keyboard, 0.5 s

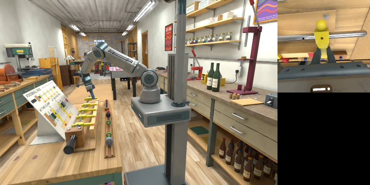R -411 380 1330, 26 96 2, -21 4 98, 17. Base. Camera 457, -1 25 97, 100 3 0

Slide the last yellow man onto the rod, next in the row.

> d9 f3 s39 j4 x17
